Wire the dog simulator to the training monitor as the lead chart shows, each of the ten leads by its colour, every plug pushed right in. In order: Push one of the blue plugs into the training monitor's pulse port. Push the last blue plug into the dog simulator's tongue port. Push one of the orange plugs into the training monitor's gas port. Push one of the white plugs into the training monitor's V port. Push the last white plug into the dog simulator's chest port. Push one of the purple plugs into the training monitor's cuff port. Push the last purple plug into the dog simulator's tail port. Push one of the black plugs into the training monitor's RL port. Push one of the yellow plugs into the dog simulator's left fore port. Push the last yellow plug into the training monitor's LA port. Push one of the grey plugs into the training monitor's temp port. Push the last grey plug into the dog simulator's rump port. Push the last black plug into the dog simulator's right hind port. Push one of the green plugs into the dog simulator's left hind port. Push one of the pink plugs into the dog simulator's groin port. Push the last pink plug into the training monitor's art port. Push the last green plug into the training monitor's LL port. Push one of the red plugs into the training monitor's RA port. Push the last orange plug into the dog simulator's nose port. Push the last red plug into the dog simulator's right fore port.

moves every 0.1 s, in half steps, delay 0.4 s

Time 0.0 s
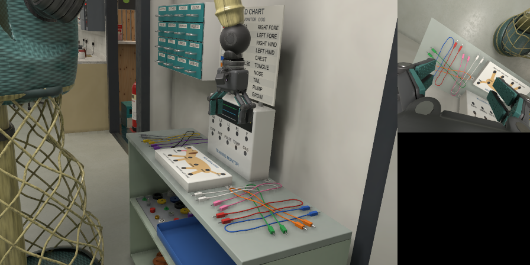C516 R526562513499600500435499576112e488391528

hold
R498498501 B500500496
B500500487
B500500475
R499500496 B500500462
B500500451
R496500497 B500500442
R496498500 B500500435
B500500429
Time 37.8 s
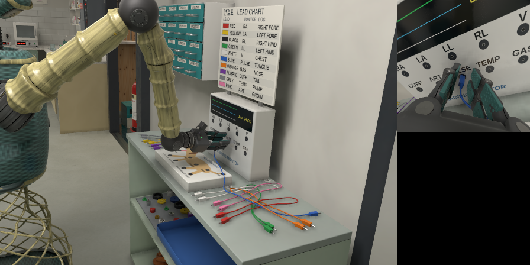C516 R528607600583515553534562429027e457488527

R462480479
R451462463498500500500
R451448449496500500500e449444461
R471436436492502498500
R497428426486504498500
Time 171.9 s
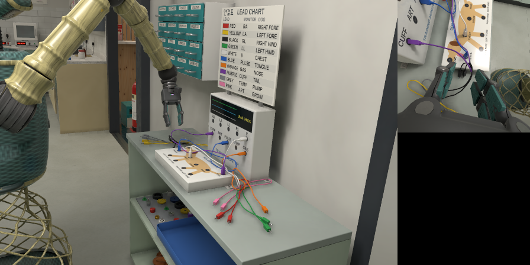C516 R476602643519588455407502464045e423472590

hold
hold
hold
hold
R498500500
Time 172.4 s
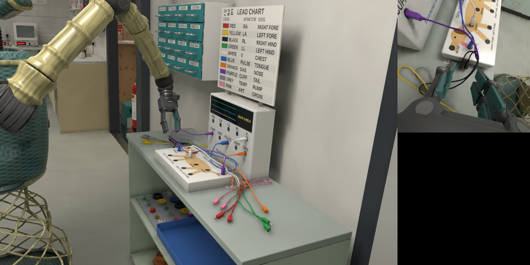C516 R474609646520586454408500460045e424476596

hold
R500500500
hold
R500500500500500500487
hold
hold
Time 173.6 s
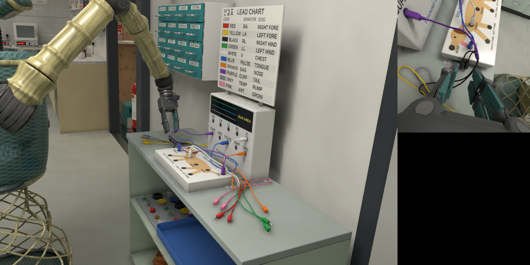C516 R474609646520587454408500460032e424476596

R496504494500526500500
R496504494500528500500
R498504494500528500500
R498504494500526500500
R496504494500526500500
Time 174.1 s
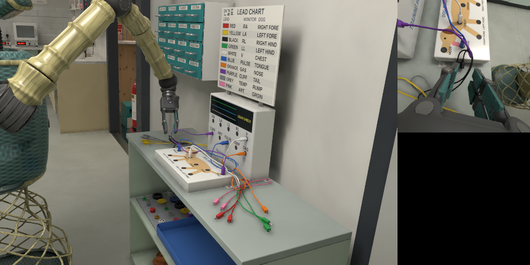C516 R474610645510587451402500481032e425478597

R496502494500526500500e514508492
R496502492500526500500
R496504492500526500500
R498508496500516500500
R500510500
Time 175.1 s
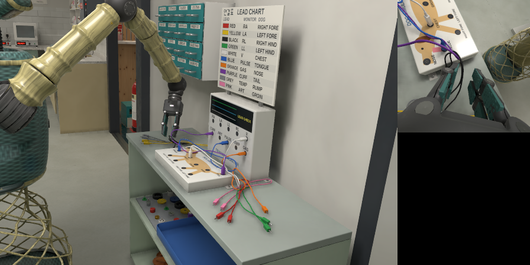C516 R472613642489587451402500522032e430482596

R500508500
R500508500
R500510500
R500510500
R500510500
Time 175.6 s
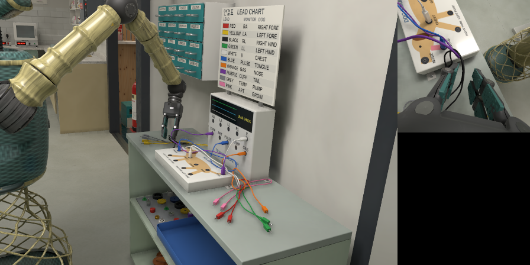C516 R472616642489587451402500521032e430483597

R500510500
R500508500
R500504500
hold
R498500500500500500468
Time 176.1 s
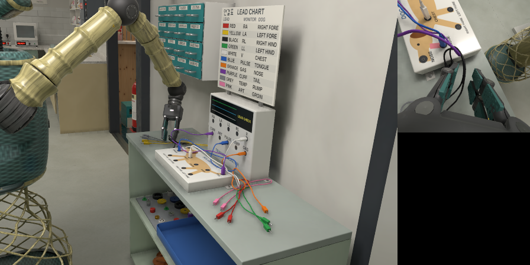C516 R472619642489587451402500521032e431485598

hold
hold
hold
hold
hold
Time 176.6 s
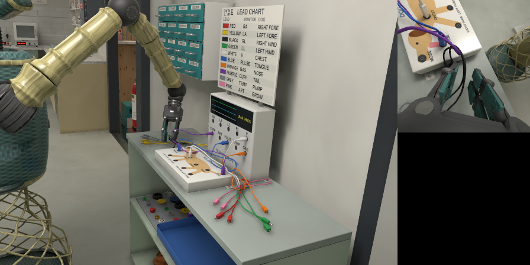C516 R472620642489587451402500521026e431485598

hold
hold
R500496508500494500500
R502492514500488500500
R502488522500482500500
R502486528500476500500
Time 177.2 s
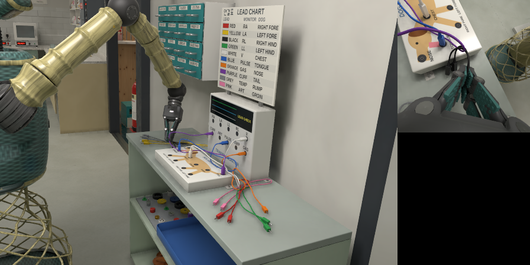C516 R472620642489587451402500521002e431485598

R502486530500474500500
R504484530500474500500
R504484530500474500500
R503484532500474500500
R504484532500472500500
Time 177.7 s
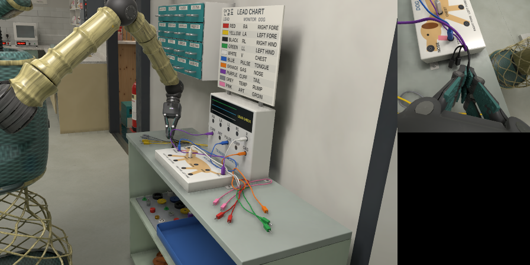C516 R473617648498587450400500503002e429485601

R502486532500472500500
R504490532500474498500
R505494532500474498500
R507498534500474500500e502506506
R509504536500472500500e504510508
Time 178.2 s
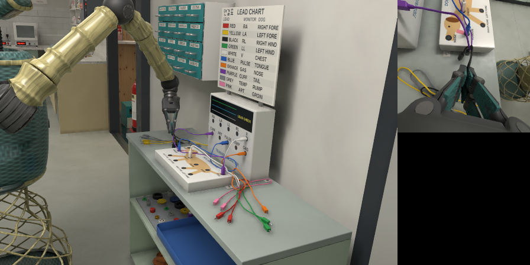C516 R474613656510587451402499480002e426484604

R511506534500472500500
R509508534500474500500
R509506536502474500500
R509506536502472500500
R509506534500472498500
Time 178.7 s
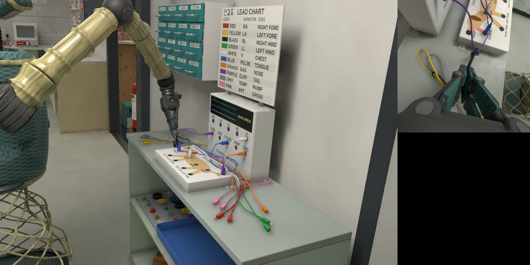C516 R476612666523586455412499453002e424486607

R507508534500474498500
R508510532500474500500
R510512528500472500500
R510514522502472500500
R508516520502472500500
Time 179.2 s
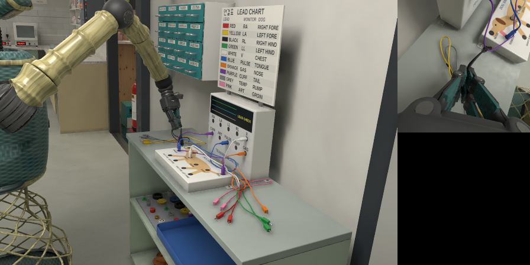C516 R479614675533586462425500434002e424488610

R508516518500472500500
R508518518500474500500e510508498
R508518518500474500500e510508496
R508518516500472500500e508506498
R506518516500474500500e508506498
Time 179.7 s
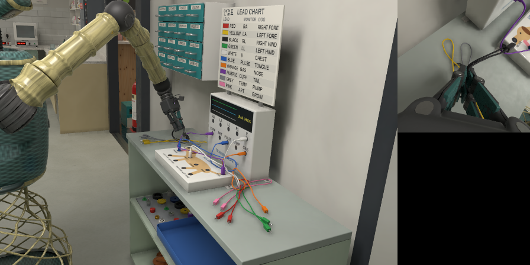C516 R482619682542587473447500415002e425491612

R506516516502476498500
R506512512502480500500
R504506508500486500500
hold
hold
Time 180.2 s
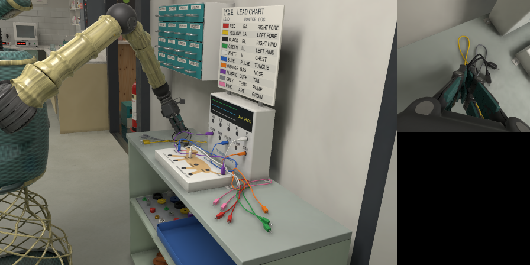C516 R484624687548586484469500405002e427493612

hold
R500500500
hold
hold
hold
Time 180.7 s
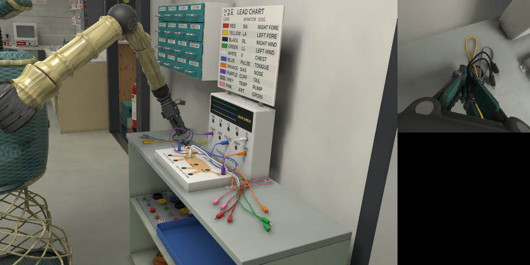C516 R484625688549587487475500403002e428493612

R494490494502504502500
R488478488502510504500
R482464480502516506500
R478458474502522508500
R471460466502524508500
R463466457502526508500e499468464
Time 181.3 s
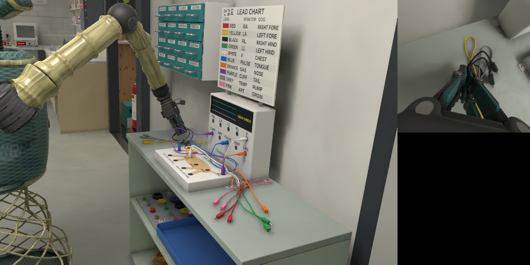C516 R483622687547587487472500404002e428492610

R459476451504526508500
R457488449504524510500
R457500463504526508500
R458510483504526508500
R464524505504524508500
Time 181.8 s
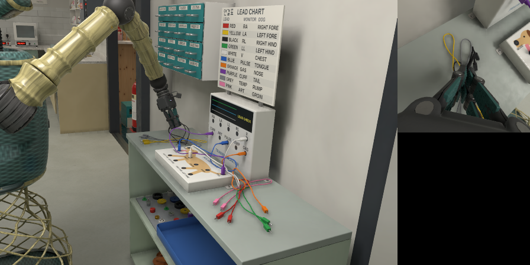C516 R474613677537591480451501413002e426482601

R470534520504524508500
R471538532506526508500
R473540538508524506500
R475540540508522506500
R477538540506522506500
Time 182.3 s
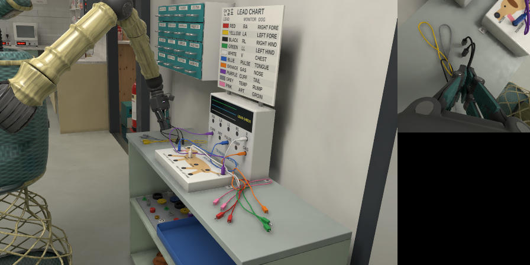C516 R464617674525594477432500427002e426482601

R484530532506518504500
R488520522504510502500e508520512
R494510510502504500500
R498502502502502500513
hold
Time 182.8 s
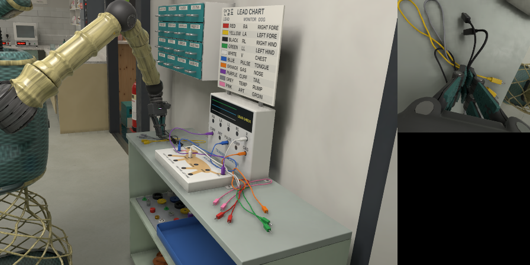C516 R458627683515596477419499442002e427490609

R500498498
hold
R500498500
R500488500
R500476500
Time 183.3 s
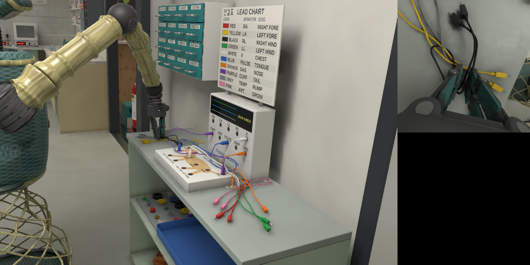C516 R456629685514597479417500445015e428493610

R500472500
R500476500500500500519
R500484500
R500490500498500500534
hold
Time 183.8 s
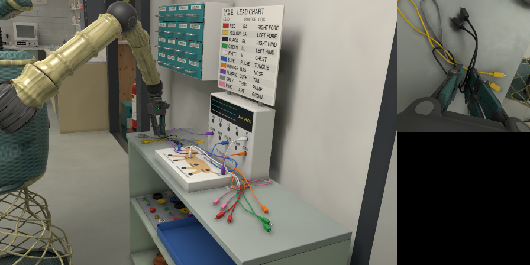C516 R457624685514597479417500445015e427490609

R498498502500500500500
hold
hold
R500500500
hold
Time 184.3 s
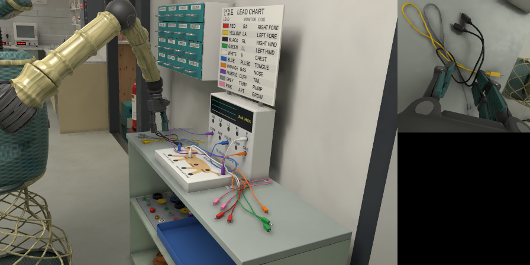C516 R457622685514597478417500445049e427489608

hold
hold
hold
R500478500
R500456500
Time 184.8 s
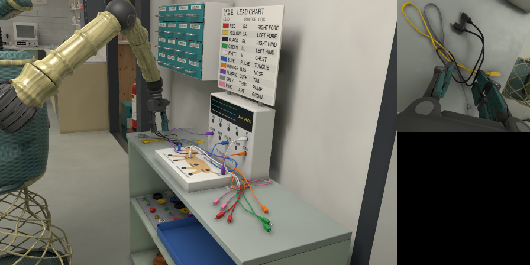C516 R457622685514597478417500445049e427489608

R498448498
R498450498
R502450500
R500454500
R500472500
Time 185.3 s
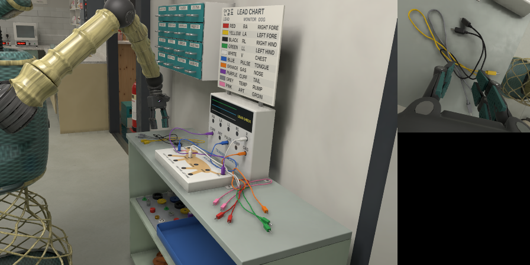C516 R457616685514597478417500445049e426487606

hold
hold
R500500500
R498498500
hold
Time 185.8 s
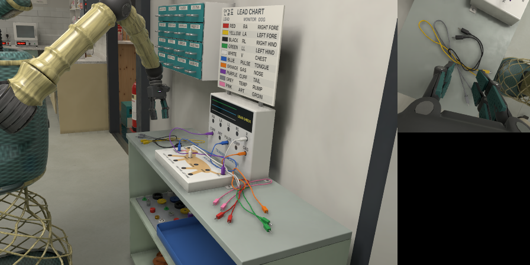C516 R457605685515597479417500445049e424481602

R498498500
hold
hold
hold
hold
